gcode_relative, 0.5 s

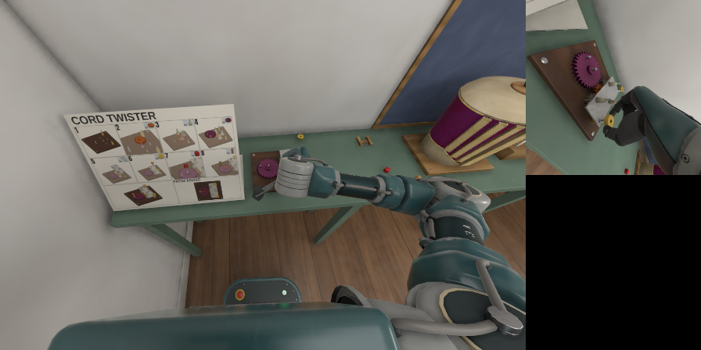R 448 -138 851, 12 -50 -86, 97 24 0, 10, tips 16 29 125, 16 64 125, 7 45 63, -10 43 55, -22 42 51. Base. Camera 122 -6 1361, 53 -2 -85, -4 -100 0

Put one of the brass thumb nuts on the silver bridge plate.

G91 G1 X-0.1 Y-0.5 Z-10.6 A0.0 B0.0 C0.0 S0.0
